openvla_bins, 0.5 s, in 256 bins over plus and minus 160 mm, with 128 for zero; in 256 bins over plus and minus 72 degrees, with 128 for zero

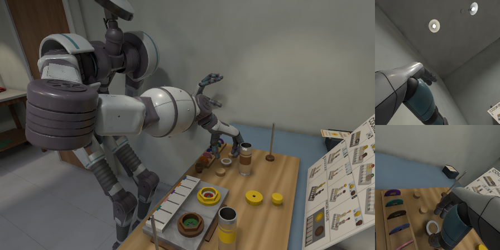R 161 118 883, 8 91 41, 98 -15 14, 53, tips 21 21 154, 34 94 155, 10 95 155. L 160 -170 1095, 87 17 -47, 8 88 48, 119, tips 21 14 152, 30 -130 154, 6 -130 154. Base. Camera 543, -5 -91 -40

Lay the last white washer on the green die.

130 146 135 128 128 128 85 128 133 128 128 121 128 128 123 128 128 128 128 128 128 128 255 128 128 128 128 128 128 128 128 128 128 128 128
